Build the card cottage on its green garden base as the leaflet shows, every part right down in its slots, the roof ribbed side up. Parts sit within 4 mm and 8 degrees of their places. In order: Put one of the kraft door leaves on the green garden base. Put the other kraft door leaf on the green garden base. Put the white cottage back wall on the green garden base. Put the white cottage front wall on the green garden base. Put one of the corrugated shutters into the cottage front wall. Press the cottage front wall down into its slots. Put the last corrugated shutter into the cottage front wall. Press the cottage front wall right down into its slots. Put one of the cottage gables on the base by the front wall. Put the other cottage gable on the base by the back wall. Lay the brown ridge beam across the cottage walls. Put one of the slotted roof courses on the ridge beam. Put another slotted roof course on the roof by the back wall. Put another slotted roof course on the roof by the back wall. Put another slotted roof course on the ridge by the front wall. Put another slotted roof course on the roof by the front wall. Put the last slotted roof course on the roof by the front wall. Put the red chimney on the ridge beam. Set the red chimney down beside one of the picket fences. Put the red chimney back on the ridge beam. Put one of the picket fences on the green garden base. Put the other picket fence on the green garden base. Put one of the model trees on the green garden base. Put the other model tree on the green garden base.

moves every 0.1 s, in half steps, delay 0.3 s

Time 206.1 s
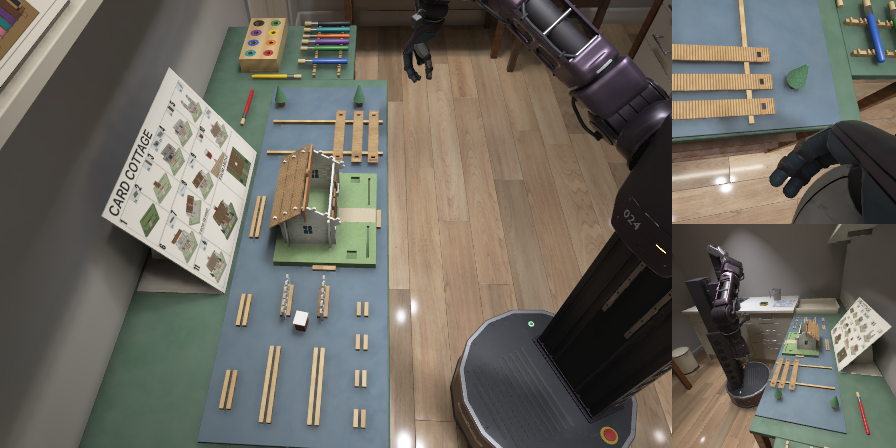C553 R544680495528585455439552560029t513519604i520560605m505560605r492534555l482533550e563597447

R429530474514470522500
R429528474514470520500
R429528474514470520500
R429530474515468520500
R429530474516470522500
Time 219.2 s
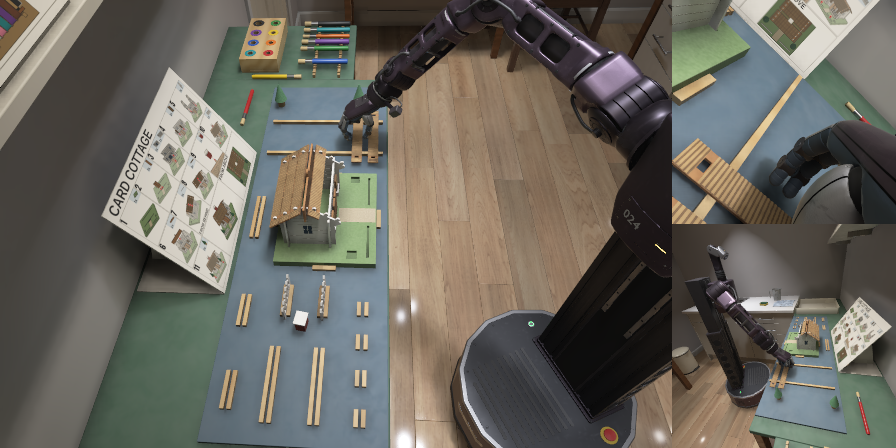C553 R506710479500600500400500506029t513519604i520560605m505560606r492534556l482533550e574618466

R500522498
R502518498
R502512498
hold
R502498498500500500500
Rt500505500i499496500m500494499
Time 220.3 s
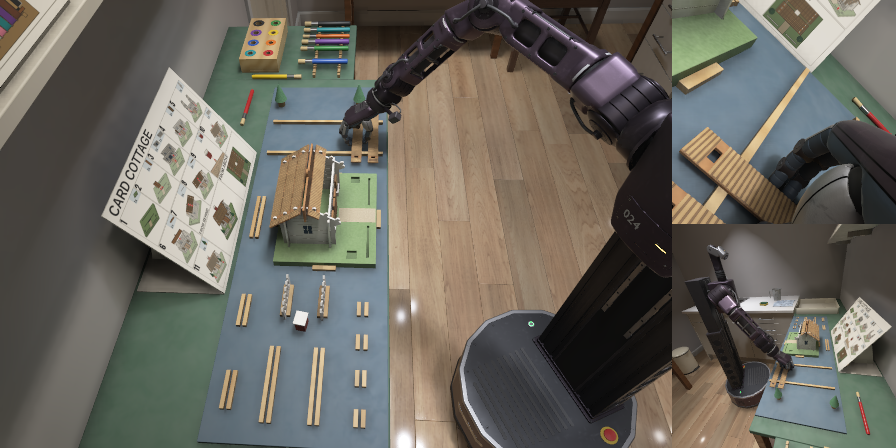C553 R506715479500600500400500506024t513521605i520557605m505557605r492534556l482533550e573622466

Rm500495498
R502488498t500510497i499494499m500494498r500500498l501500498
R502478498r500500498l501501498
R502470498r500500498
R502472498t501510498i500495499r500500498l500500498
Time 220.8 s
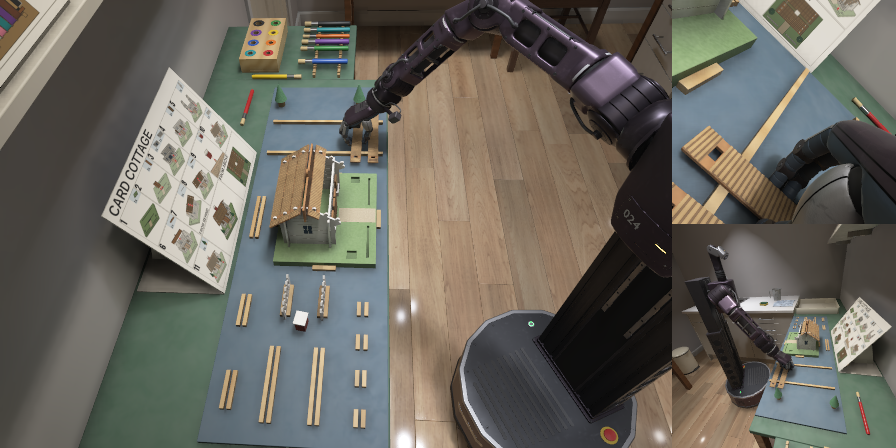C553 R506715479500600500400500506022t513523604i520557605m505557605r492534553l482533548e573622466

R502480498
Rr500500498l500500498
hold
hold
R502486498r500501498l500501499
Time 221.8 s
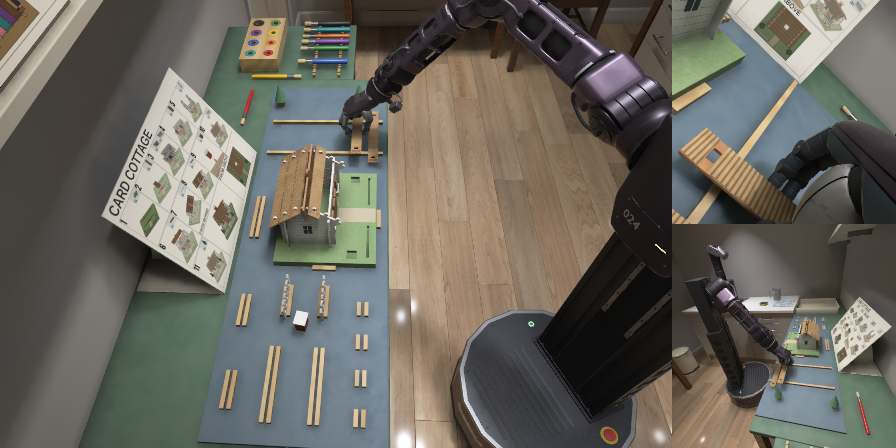C553 R506705478500600500400500506022t513522604i520557605m505556605r492535548l482534543e574613465

R492430418501500528500
R490452406502500534500e554512531
R489474396502498536500e543546537
R486484395502498538500e524564532
R486492391502498538500e507578527
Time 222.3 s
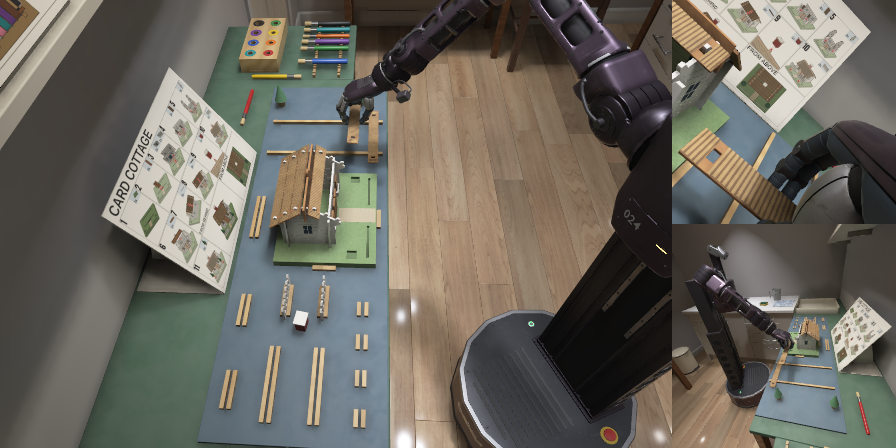C553 R504686463481598501402481506022t513522604i520557605m505556605r492535548l482534543e585604467

R486494391500498538500
R485494389501498540500
R484494393501500540500
R484494393502500538500
R484498395502500538500
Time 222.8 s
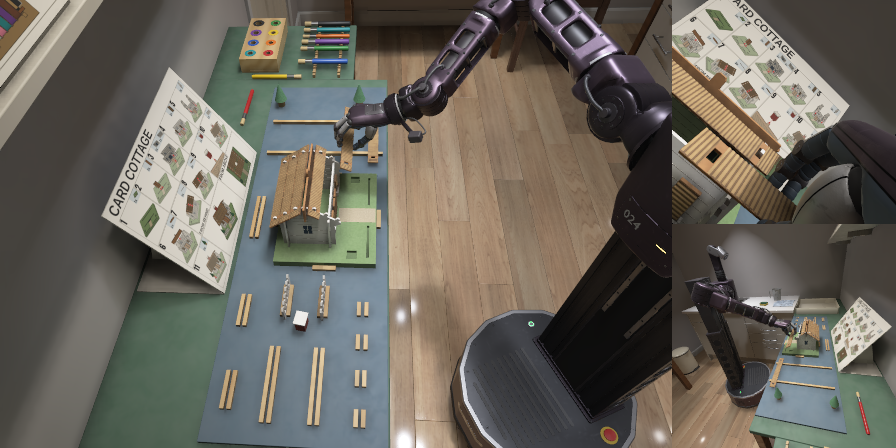C553 R500683441454589502412454504022t513522604i520557605m505556605r492535548l482534543e587618473

R482506408502498534500
R481512424501498528500
R481518450501500518500
R484520474502500510500
R490516490
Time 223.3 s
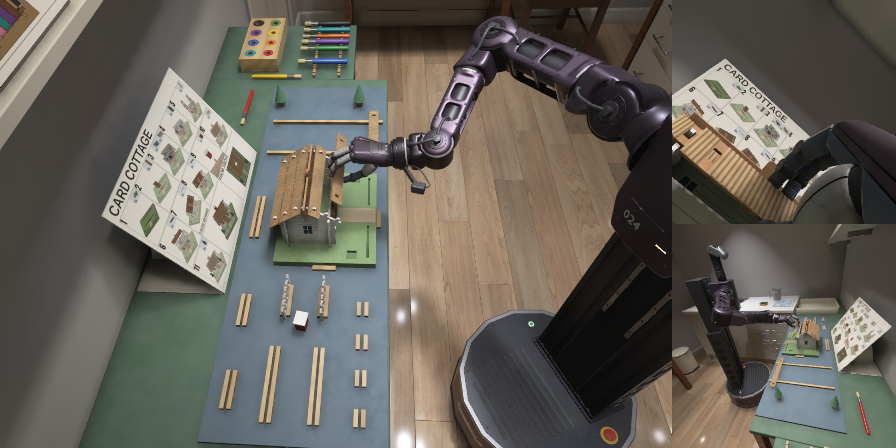C553 R494682415427569503431427503022t513522604i520557605m505556605r492535548l482534543e577649468

hold
hold
hold
R500502500
R498506500500498498500
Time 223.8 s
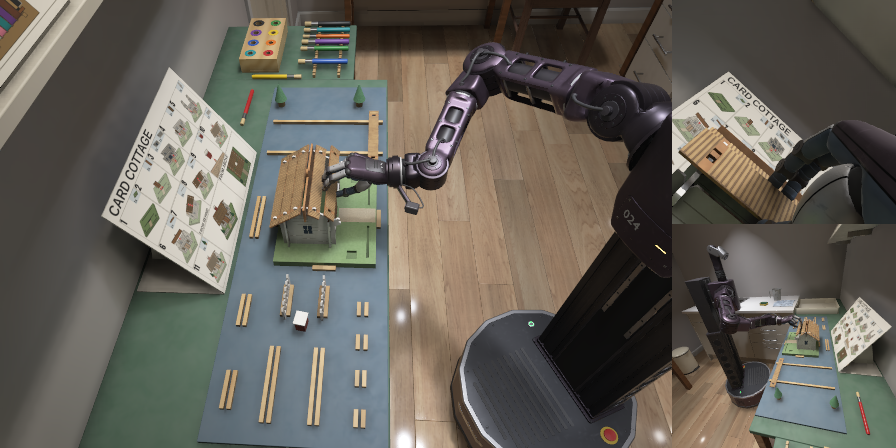C553 R492685412424565503435424503022t513522604i520557605m505556605r492535548l482534543e575655465

hold
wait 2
R500500498500502500500
R498500498
hold
hold
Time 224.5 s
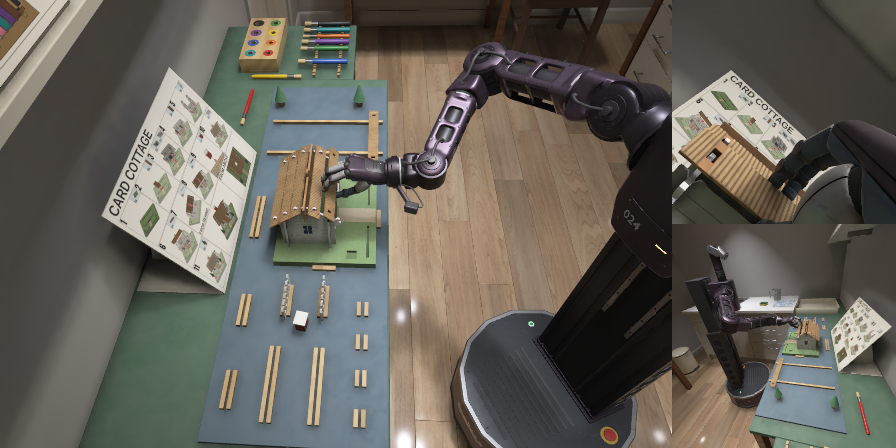C553 R492686412425566503434425502022t513522604i520557605m505556605r492535548l482534543e575655465

hold
R500502498
R497504496
R495506497
hold
R500502498
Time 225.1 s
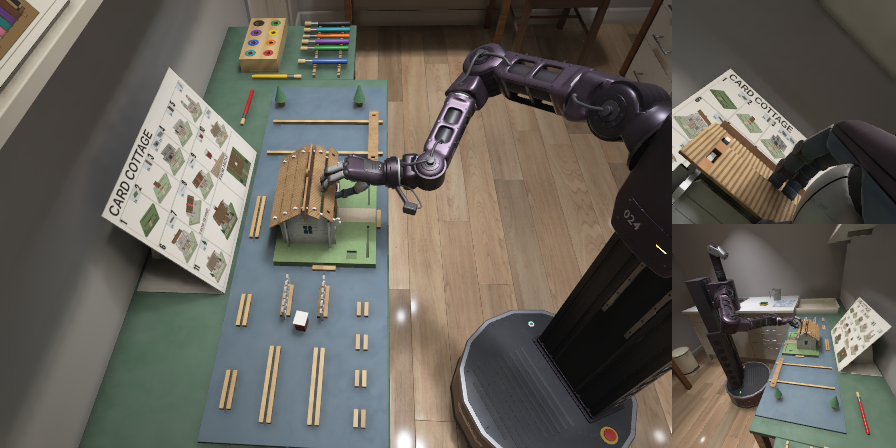C553 R491687412425566503434425503022t513522604i520557605m505556605r492535548l482534543e575656465

hold
hold
Rt502511498r500501499l500501499
hold
R500502498
hold
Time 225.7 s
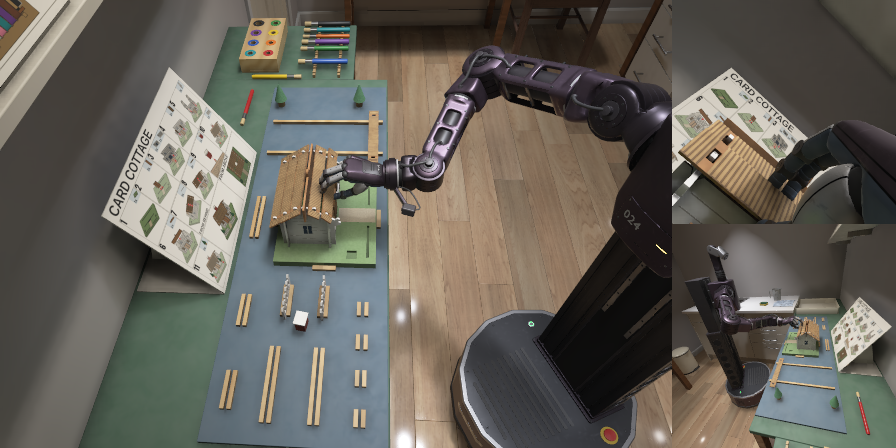C553 R490687412425566503434425503022t513522604i520557605m505556605r492535548l482535543e575657464

hold
R500500498t500505498i500498499m500497499
Rt500499500i500499500m500499500
R502498498t500498500i500502500m500502500
Rt500497500i500504500m500504500
hold
Rt500498500i500501500m500501500r500500501l500500501
Rr500498503l500499503
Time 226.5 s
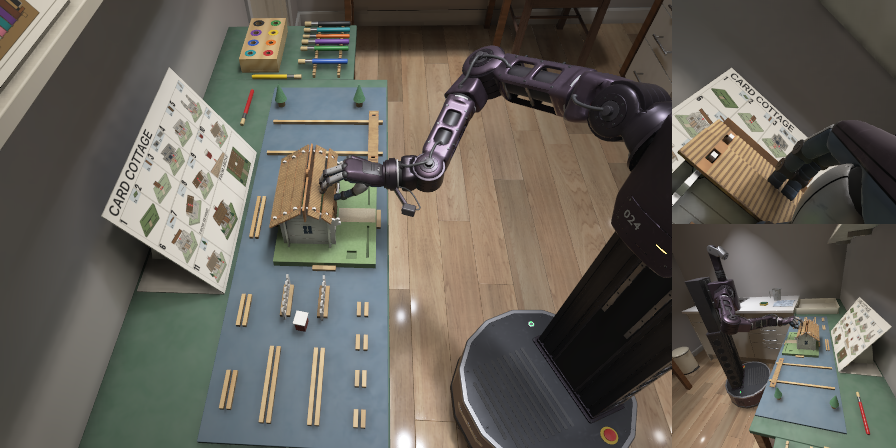C553 R490687412425566503434425503025t513520605i520557605m506557605r492535547l482535542e575657464

Rr500499505l501498505
Rt499500500l500499503
Rr500500502l500499504
Rr500500502l501499502
Rl501499502
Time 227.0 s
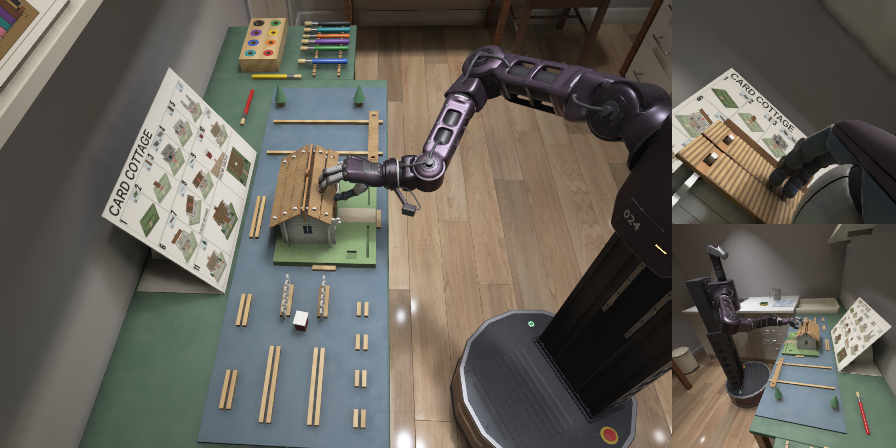C553 R491687412425566503434425503029t513518605i520560605m506560605r492534551l482534546e575657464

R502498498r500500502l500500501
Rl500500501
Rr500500502
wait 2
R510500498
R518500497
R518508497
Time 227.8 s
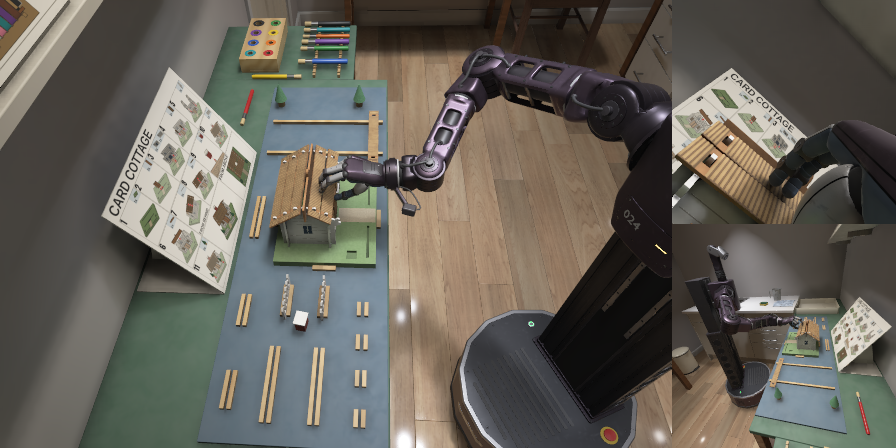C553 R491687412425566503434425503029t512518605i520560605m506560605r492534555l482533550e575657464

R508514499
R502510498
R502500498
R504496497
hold
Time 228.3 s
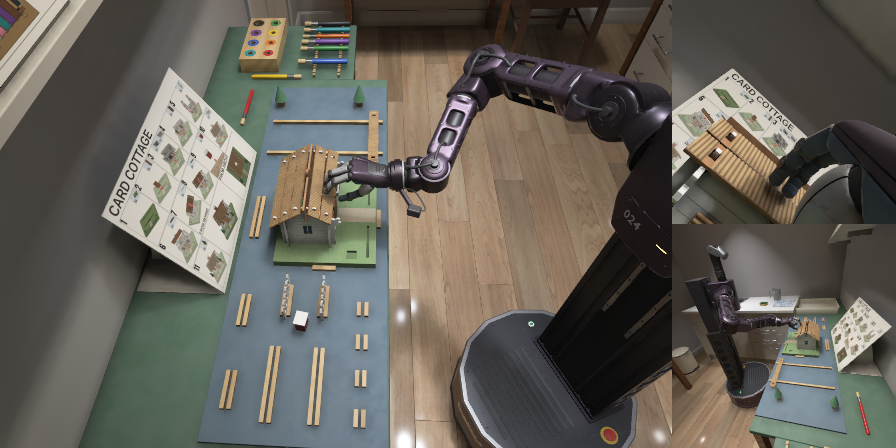C553 R493689412425566503434425503029t512518605i520560605m506560605r492534555l482533550e576657465

hold
hold
R508490497
R516480499
R527472514501500496500
R534472531500500488500
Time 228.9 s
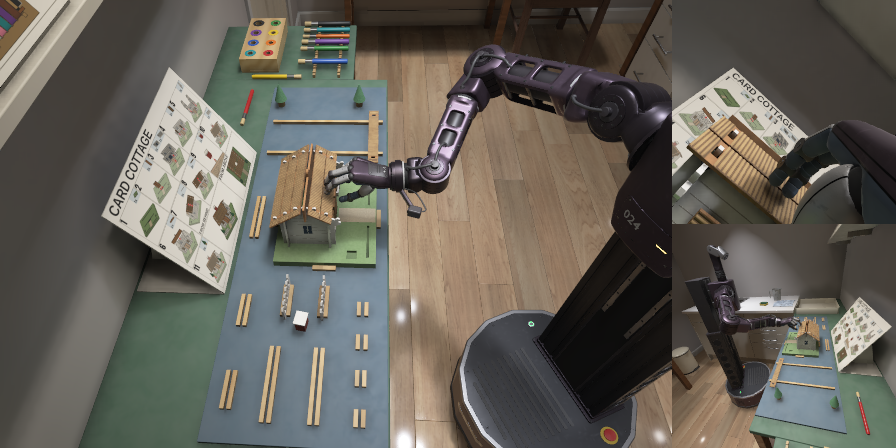C553 R493689412425566503434425503029t512518605i520560605m506560605r492534555l482533550e576656465

R534488559498500478500
R532506584499502468500
R529520601500502462500
R528524603498502462500
R526528603498500462500
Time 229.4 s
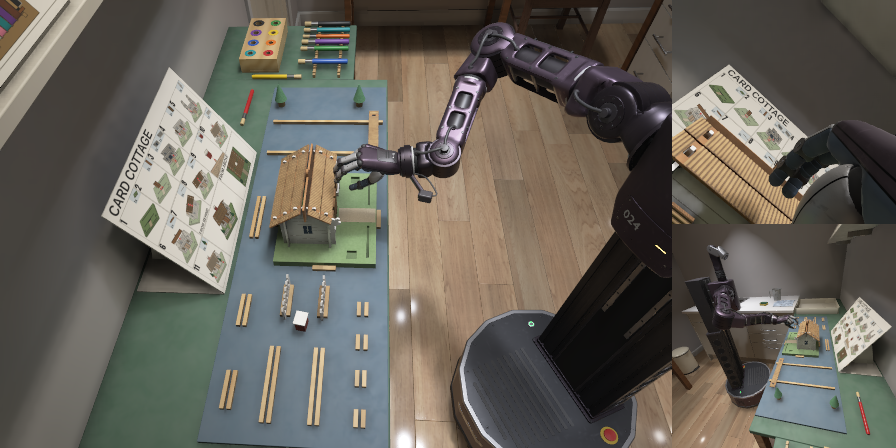C553 R499684417430571503429430503029t512518605i520560605m506560605r492534555l482533550e579644470

R526528603497500460500
R526528605499500460500
R526528603499502460500
R525530601500502462500
R525530599498502462500
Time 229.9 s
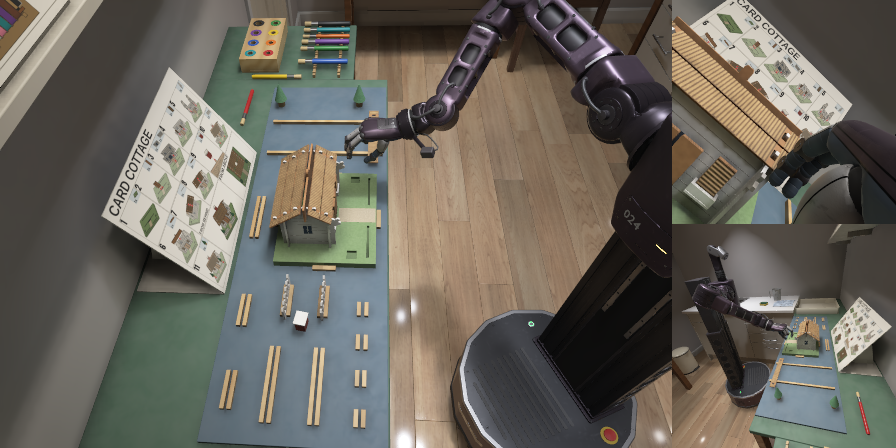C553 R507692445459591501409459504029t512518605i520560605m506560605r492534555l482533550e588614472

R522534592498500466500
R519538578499500470500
R516544558500500476500
R511546541499500482500
R506542523
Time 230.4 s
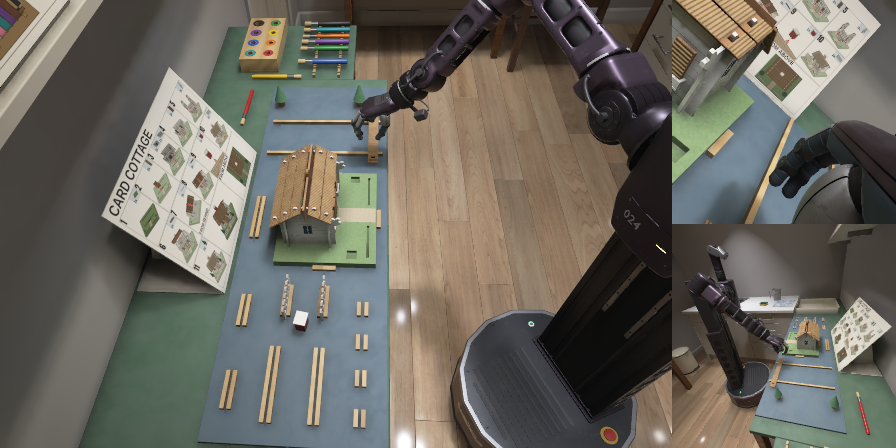C553 R514700470489599500401489506029t512518605i520560605m506560605r492534555l482533550e586610470

R504532511501502496500
R502518502
R502506498
hold
hold
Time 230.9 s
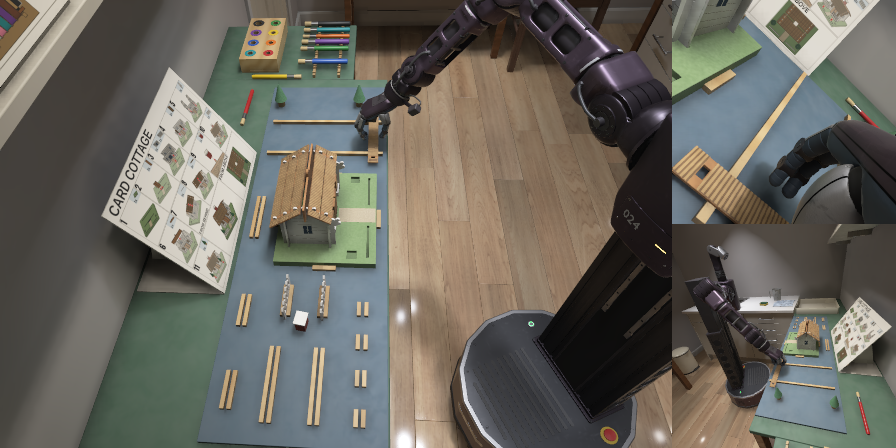C553 R516710478500600500400500506029t512518605i520560605m506560605r492534555l482533550e582616470

hold
R500506500
R500514500
R500520500
R500520500
R500514498
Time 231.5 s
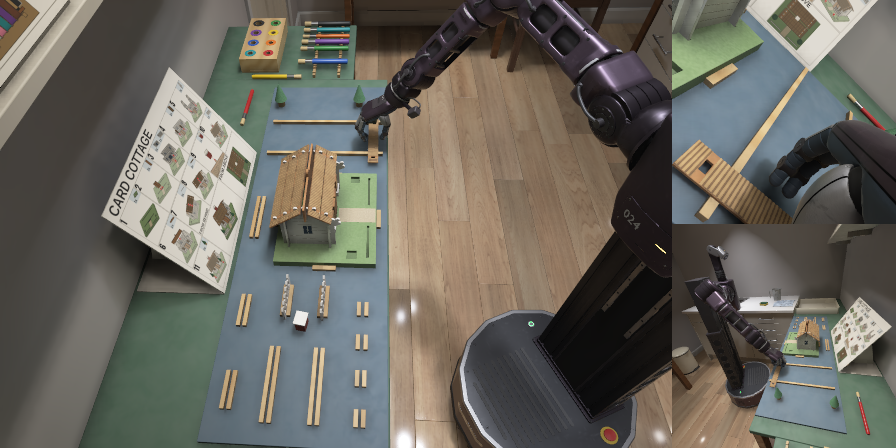C553 R516711478500600500400500506029t512518605i520560605m506560605r492534555l482533550e582617470

hold
R502500498
Rt500506500i500495500m500495500
hold
Rt500506500i500495500m500495500
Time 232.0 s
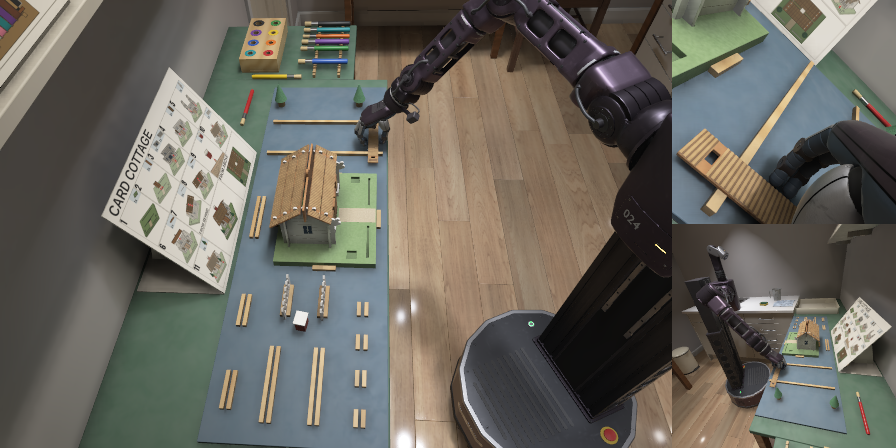C553 R516715478500600500400500506029t512518605i520560605m506560605r492534555l482533550e582620471

Rt500503499i500499499m500499499
Rt501508498i499497499m500497499r500500499l500500499
Rt501512496i499495498m499496498r500500497l500500498
R500496498m499495498l501500498
R500488498t501511497i499494499r500500498l501500498
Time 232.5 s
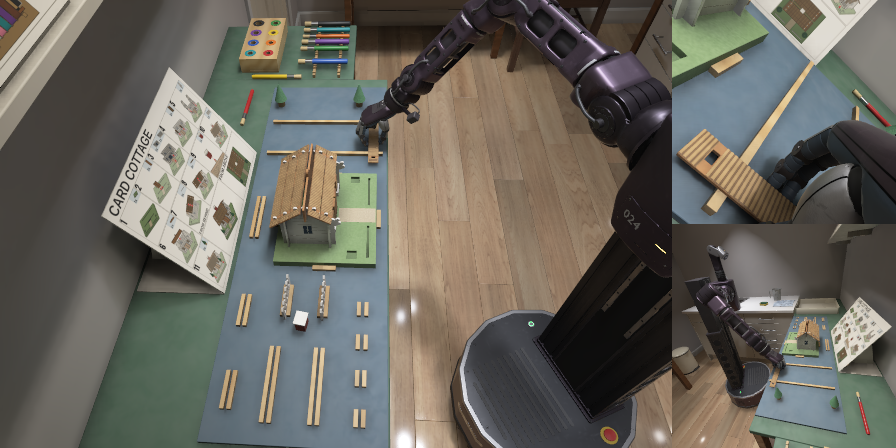C553 R516715478500600500400500506023t512521605i520557605m506557605r492534555l482533550e582620471

R500478498r500500498l501500498
R502472498r500500498l500500498
R502470498
R502480498r500500498l500500498
hold
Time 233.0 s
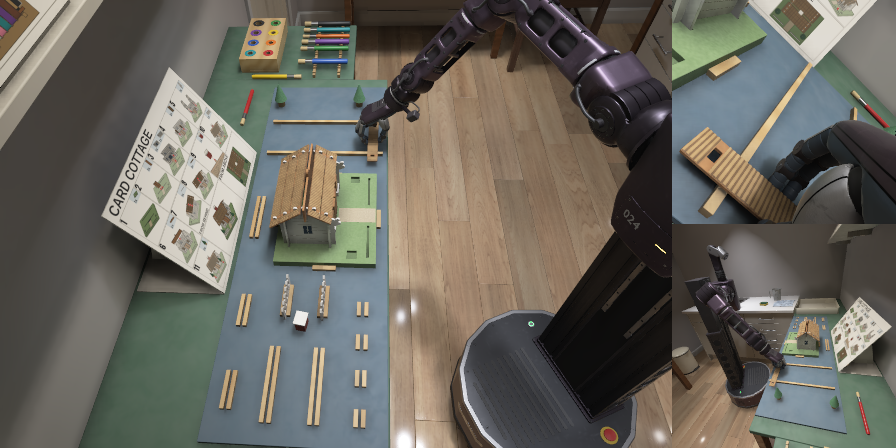C553 R516713478500600500400500506022t513522604i520557605m505557605r492534552l483533547e582618471

Rt500510498r499500498l500501498
hold
hold
R501488496r500501499l500501499
R500474490500498502500
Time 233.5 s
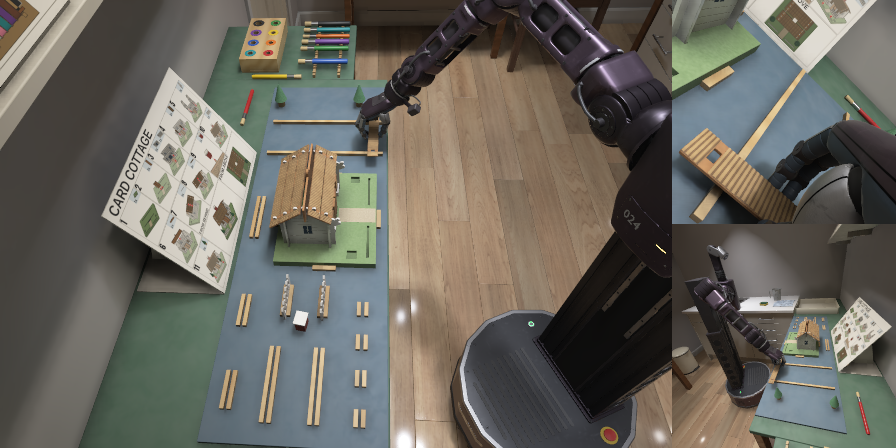C553 R516709478500600500400500506022t512522604i520556605m505556605r492534549l482533544e583615470

R495454468502498510500
R491444445501498520500
R484448419501500530500r500501499
R482458404502500536500e529506513
R480468394502500538500e516522513
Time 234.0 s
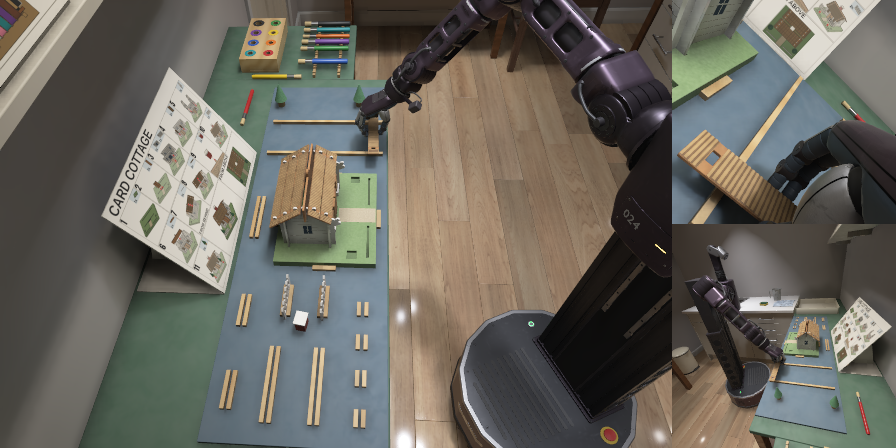C553 R516705476498600500400498506022t512522604i520556605m505556605r492535548l482535543e584611470

R479474390501498540500e502538512
R477478388501498540500
R478478392501498540500
R478478392503498540500
R480480392503498540500
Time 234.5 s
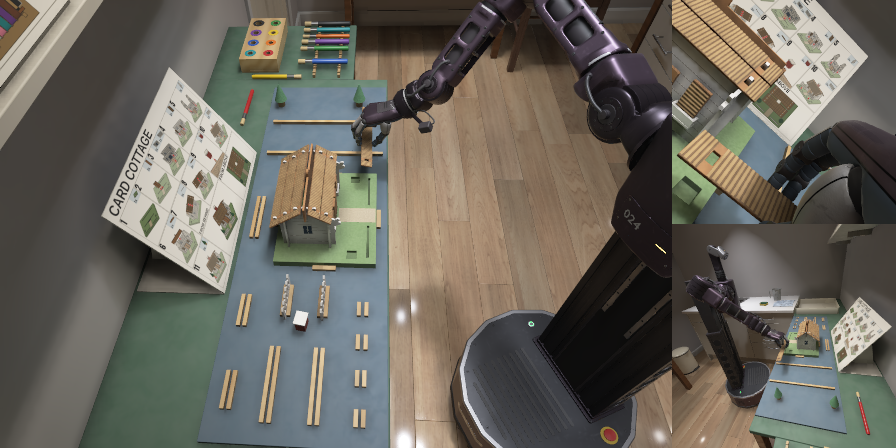C553 R510694451466594502406466505022t512522604i520556605m505556605r492535547l482535543e589615473

R480480392503500540500
R478482392501500540500
R476490405500500536500
R475498421501498530500
R477510449501498520500
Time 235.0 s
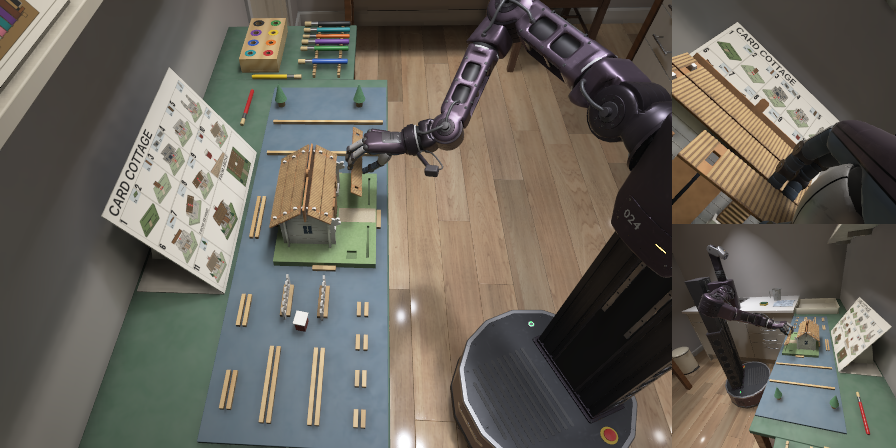C553 R505689428440580503420440503022t512522604i520556605m505556605r492535547l482535543e583632473

R481516471
R488514490501500504500
hold
hold
R502500498
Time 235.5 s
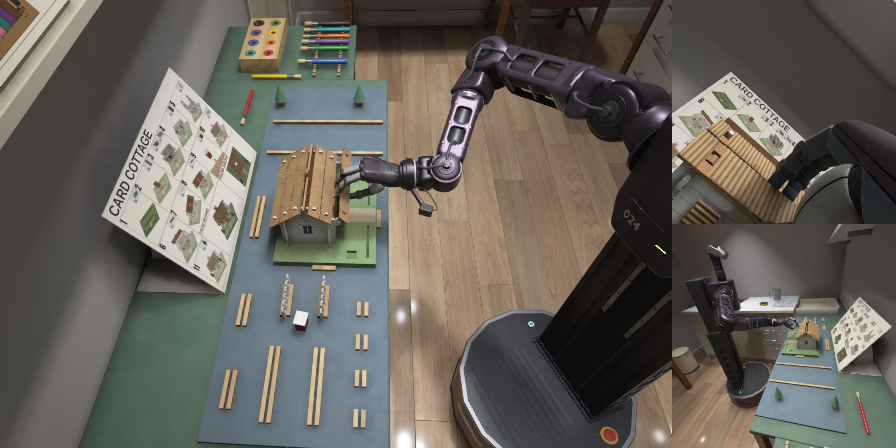C553 R498688412424565503435424502022t512522604i520556605m505556605r492535547l482535543e577654466

hold
R500500498
R496502499497502496500
R495504497495502497500
hold
hold
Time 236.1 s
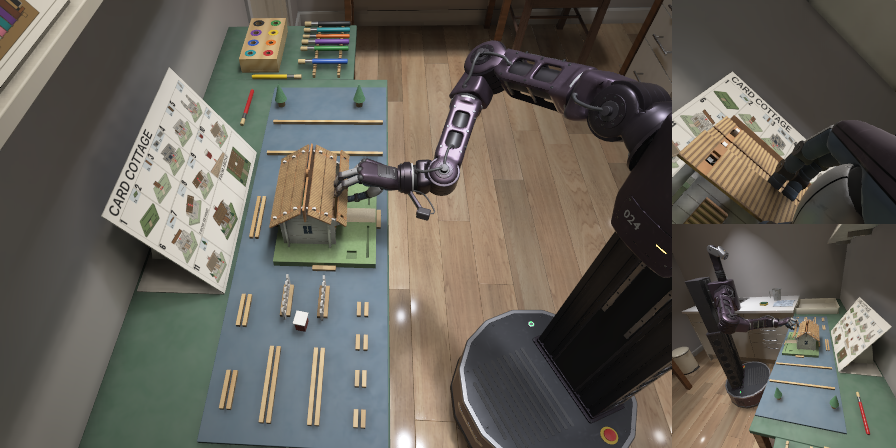C553 R497690412424565503435424503022t512522604i520556605m505556605r492535547l482535543e576655465

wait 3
R500502500500502498500
R498504500
R496506499500500500500
R496506499
R498504498
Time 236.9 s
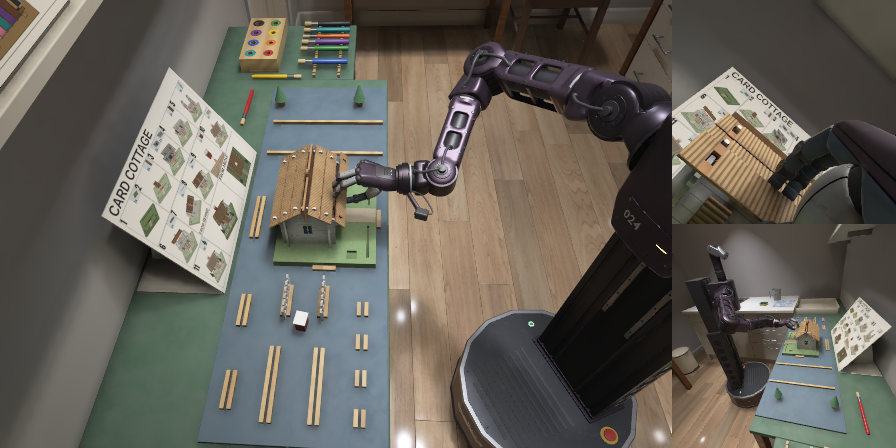C553 R497691412425566503434425505022t512522604i520556605m505556605r492535547l482535543e576656465

hold
hold
R502498498t500505499i500497499m500498499
Rt500499500i500499500m500499500
R502496498t500498500i500502500m500502500
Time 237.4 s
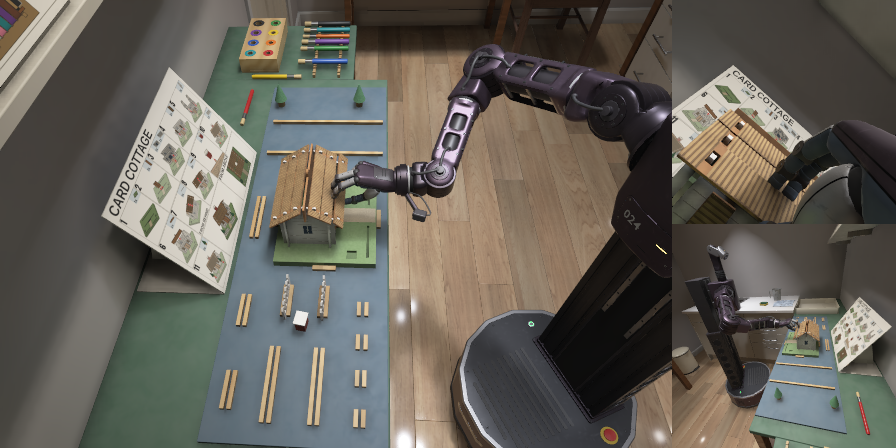C553 R496691412425566503434425505022t512522604i520556605m505556605r492535547l482535543e576656465

Rt500498500i500504500m500503500
R502498498i500503500
Rt500499500i500502500m500501500r500500501l500500501
Rt501499500r500498502l501498502
Rr500499505l500499504
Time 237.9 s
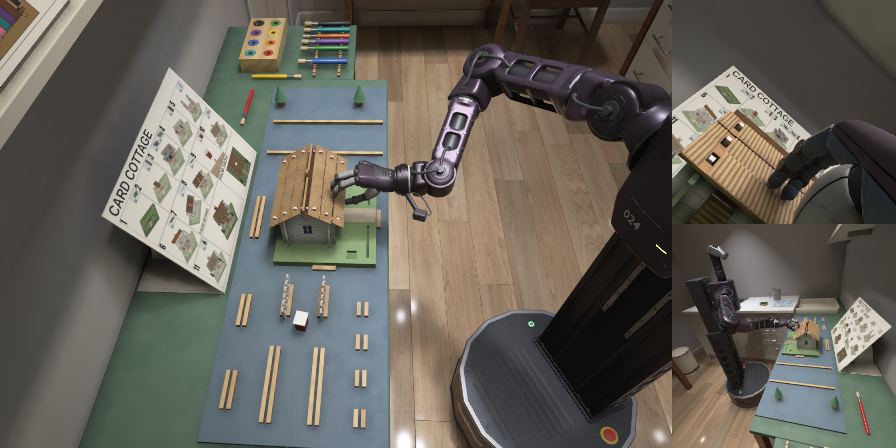C553 R496691411425566503434425505028t512519605i520559605m505559605r492535547l482535543e576656465

Rm500501500r500499503l500499503
R506494499r500500502
R512484498r500500502l500500501
R519470491504496497500t500497500i500503500m500503500l500500501
R520458476507488495500r500500502l500500501
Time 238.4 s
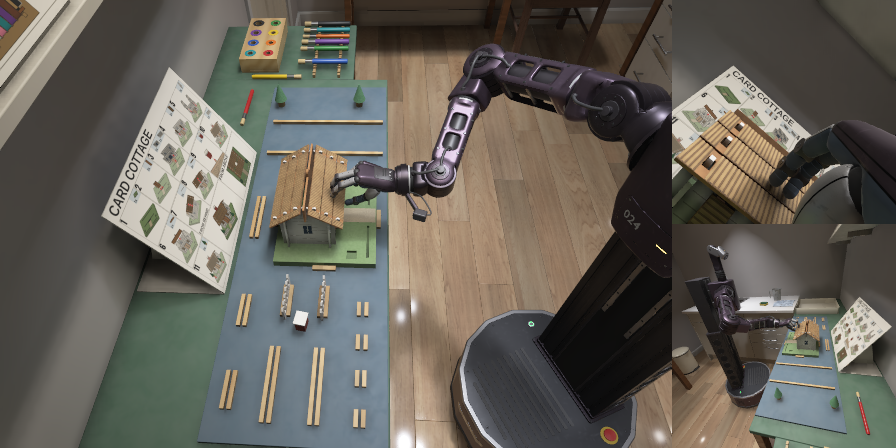C553 R496691411425566503434425505029t512518605i520560605m505560605r492534551l482533547e576656465

R514460463512480490500t500498500r500500502l500500501
R500474451516474487500l501500501
R489490447518470485500r500500502l501500502
R480500444517466483500
R477504445517466483500
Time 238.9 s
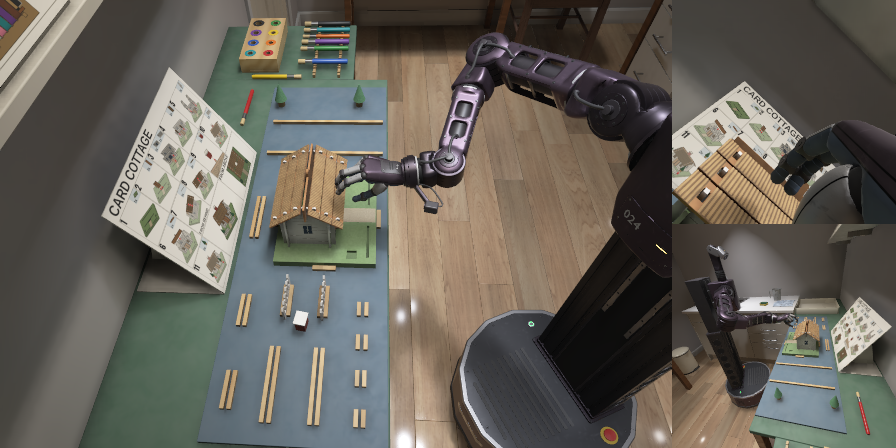C553 R500684406429570499430429492034t512516604i520563605m505563605r492534554l482533548e576651467

R474506444517466483500
R474508444518468485500
R474508444517468483500
R475508445517468483500
R473506446517466483500
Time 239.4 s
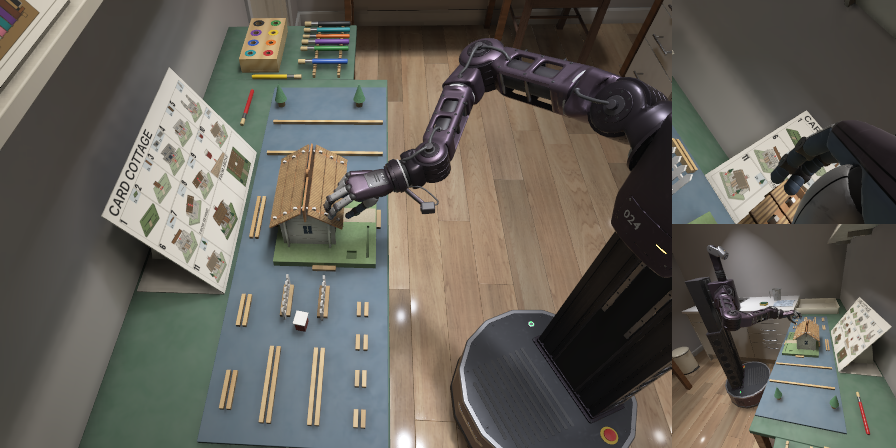C553 R494685392441580493427443462035t512516604i520563605m505563605r492534556l482533550e570653462

R474508444518466485500
R474508444518466485500
R474508444520466485500
R474508444520468485500
R474510444518468485500
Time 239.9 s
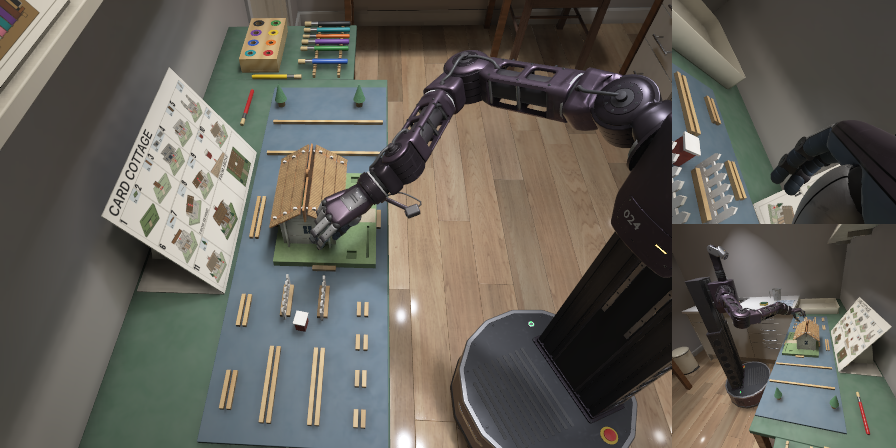C553 R489687380453588491434458438035t512516604i520563605m505563605r492534556l482533550e563653456

R476512443517468483500e449474436
R475514445517468483500
R474516444520466485500
R477522445518468485500
R479528445518468485500
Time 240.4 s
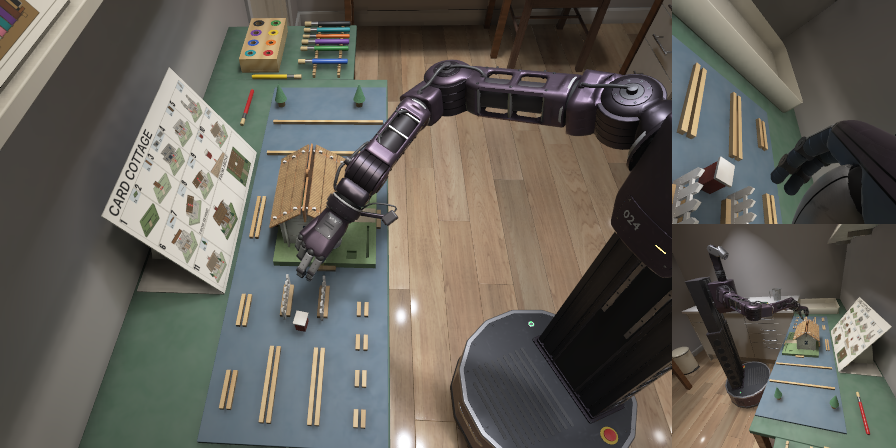C553 R482691367468595494449478417035t512516604i520563605m505563605r492534556l482533550e550649442

R480536451516472487500
R483544458512476490500
R489546471509484492500
R497542484506490497500
R501528494
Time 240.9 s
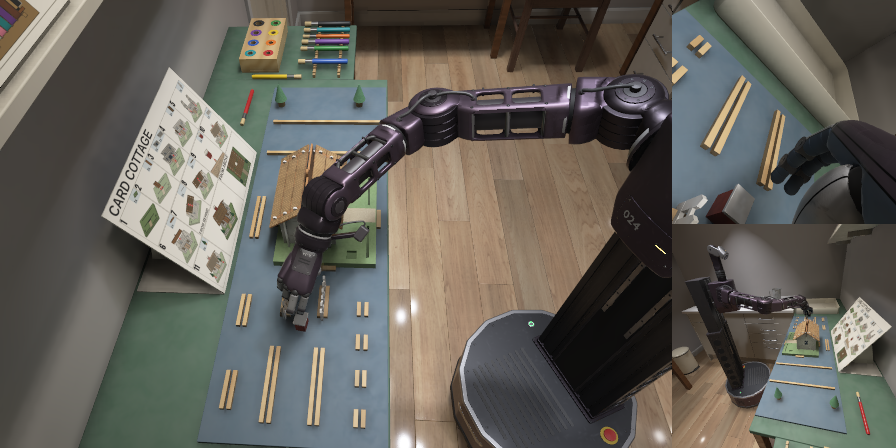C553 R476699354482598502473497404035t512516604i520563605m505563605r492534556l482533550e540649417

hold
hold
hold
R500514500
R500528500
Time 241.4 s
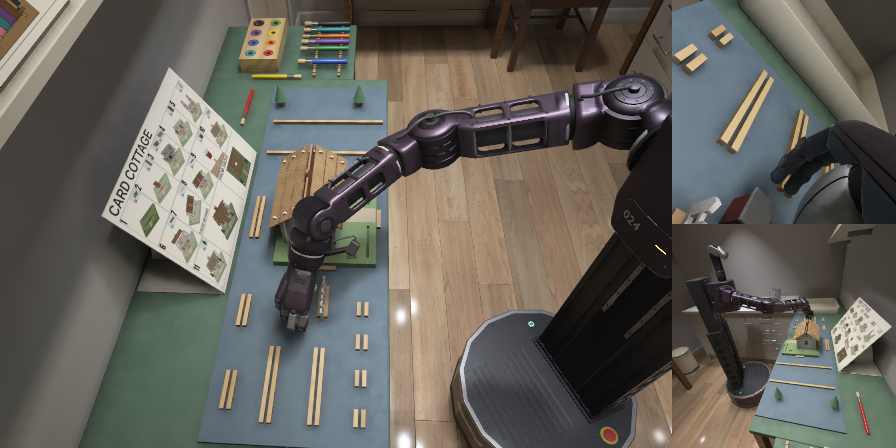C553 R475705352483598504477500403035t512516604i520563605m505563605r492534556l482533550e540652410

R500538500
R500534498
R502522498
hold
hold
Rt500505500i500495500m500496500
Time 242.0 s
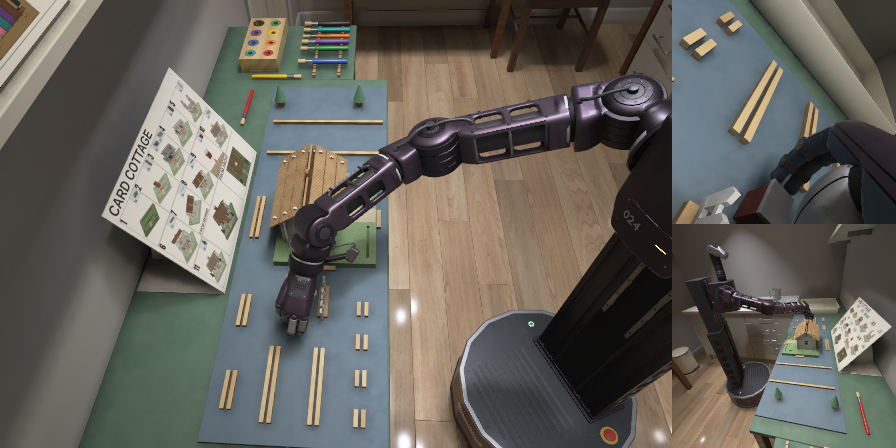C553 R475712352483598504477500403035t512516604i520563605m505563605r492534556l482533550e541656407

hold
Rt500505500i500494500m500496500
Rt500504500i500494500m500496500
Rt500504500i500494500m500496500
Rt500499500i500498500m500496501
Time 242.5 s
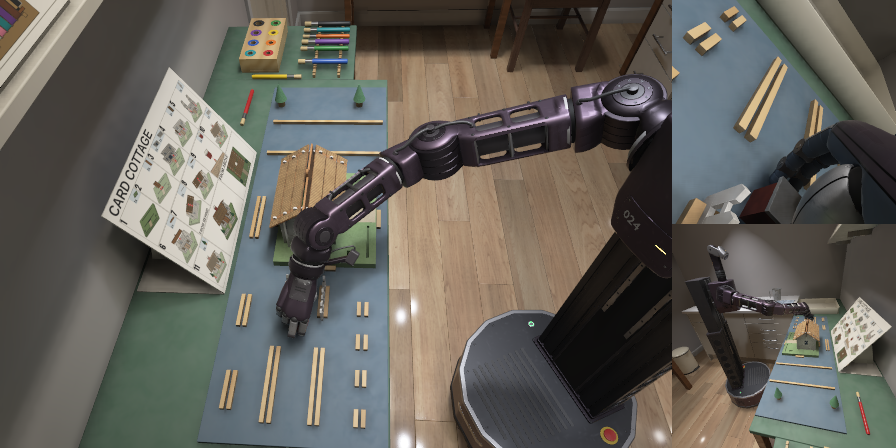C553 R475713352483598504477500403025t512520604i520558605m505559605r492534556l482533550e541656407

Rm500496501
Rt501505499i500496499m500500499
Rt501513497i499493498m500498498r500500498l500500499
Rt502518495i499492497m500496497l500500498
R502496500i499491498m500494498r500500497
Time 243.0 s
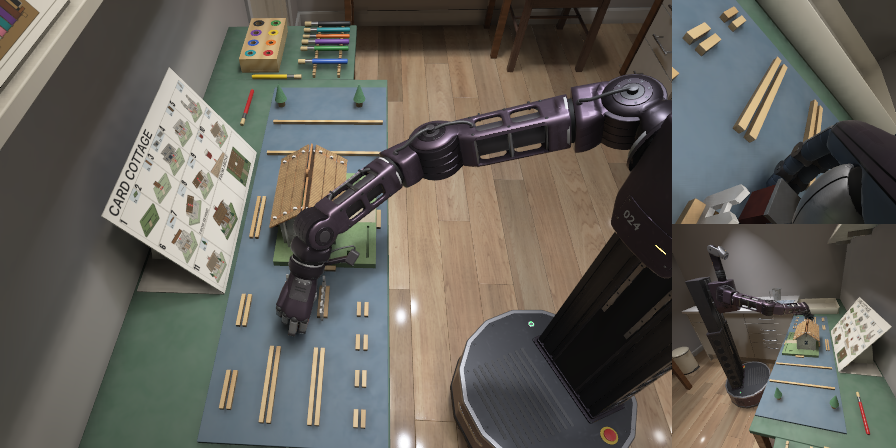C553 R475713352483598504477500403022t512520605i520554606m505555606r492534556l482533550e541656407

R502488500l501500498
R502480500t502515496i498490497r500500498l501500498
R504474499r500500498
R504474499r500500498l500500498
R504482499
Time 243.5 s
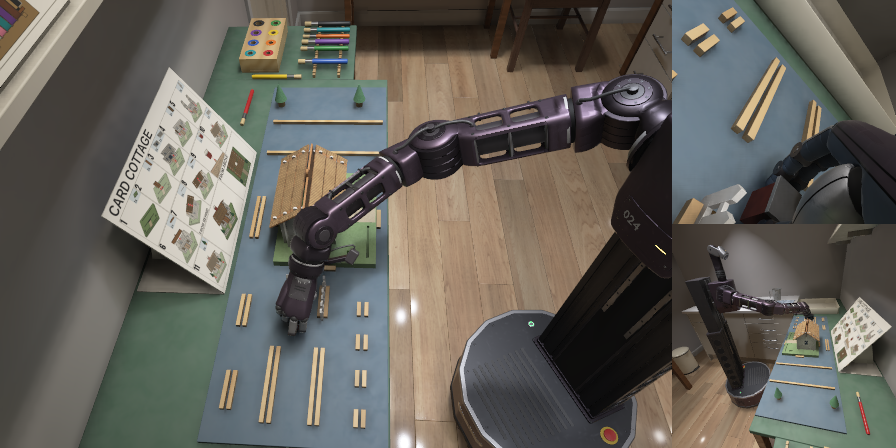C553 R475711352483598504477500403019t512523604i521554606m505555605r492534552l483533547e540655408

Ri499491497r500500498l500500498
hold
R502498498
Rr500501498l500501499
R502492498
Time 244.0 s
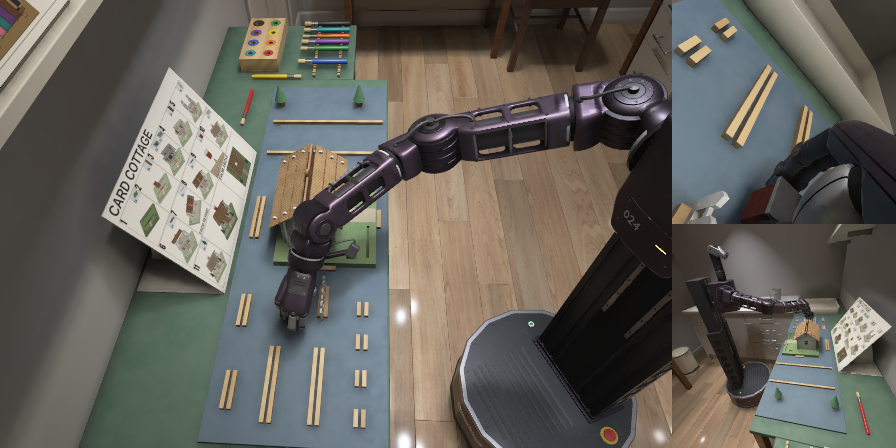C553 R475708352483598504477500403019t512523604i520554606m505555605r492534549l482533544e540654409

R502480500
R503458504
R504432511r499501499l500501500
R504412526e494450539
R505402542500498498500
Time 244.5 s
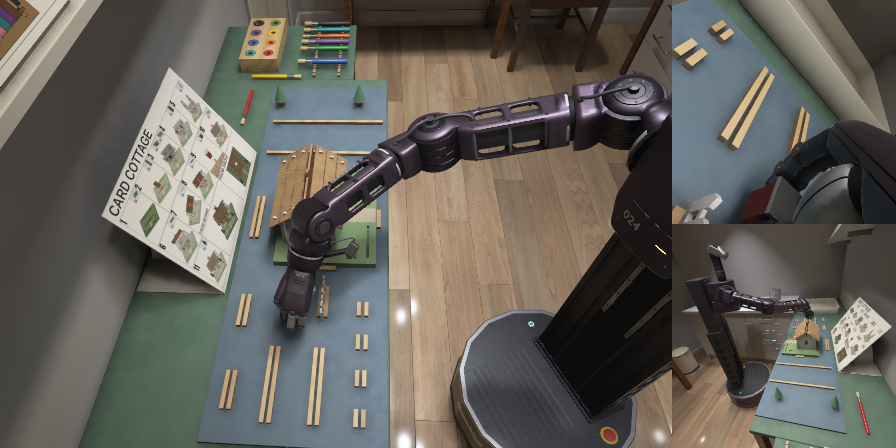C553 R475704352483598504477500403019t512523604i520554606m505555605r492534548l482534543e540652410

R506404562500496498500
R509416580500494498500
R510432594500494498500
R509446604
R508456610498494498500
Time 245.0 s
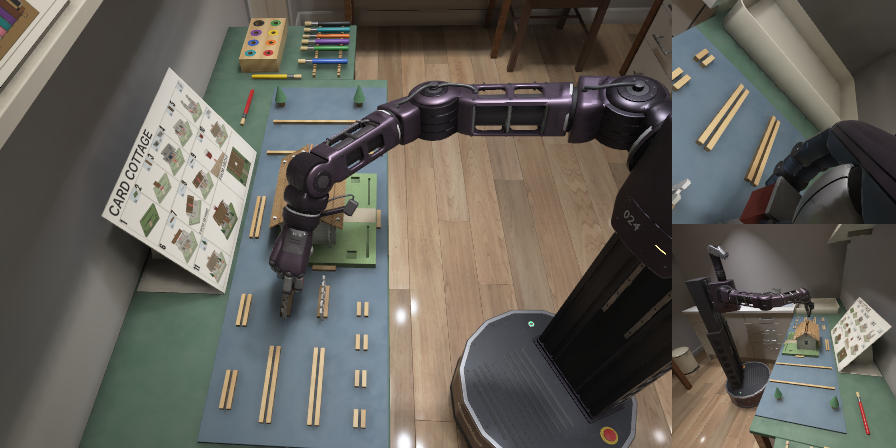C553 R476683364483599503479500402019t512523604i520554606m505555605r491535547l482535543e540641423

R508460610498494498500
R508460610500494498500
R510458610500494498500e519476543
R510462608500494498500e519468539
R510468606500494498500
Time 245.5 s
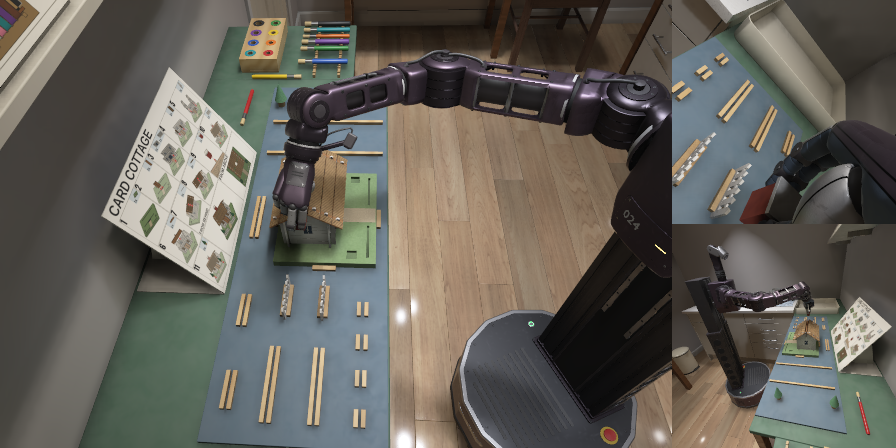C553 R477672390484599501483498401019t512523604i520554606m505555605r491535547l482535543e546638437

R508482596500496498500
R507500578500496498500
R507518552
R505526528
R504522510
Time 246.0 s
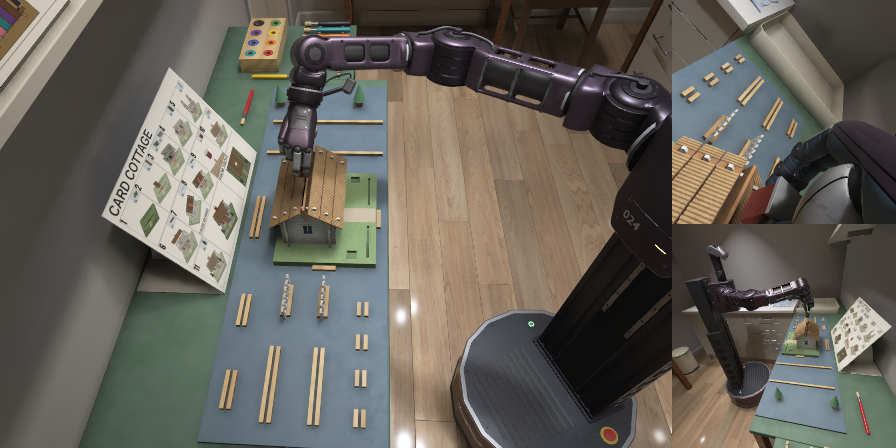C553 R479666414485599499488498401019t512523604i520554606m505555605r491535547l482535543e550633444

R502512502
hold
hold
Re500474500
Rt503515496r500501500e500474500
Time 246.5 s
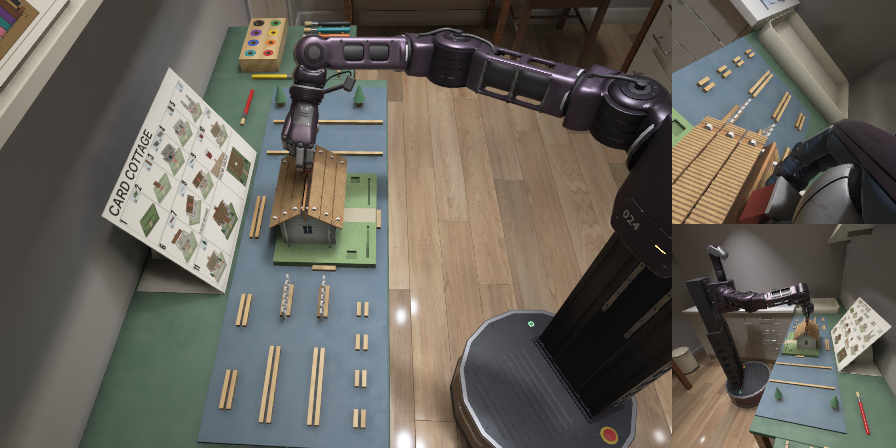C553 R479671418486599500488498401019t512523604i520554606m505555605r491535547l482535543e550635445

hold
hold
R504498497
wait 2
R504498499
Re500474502
hold
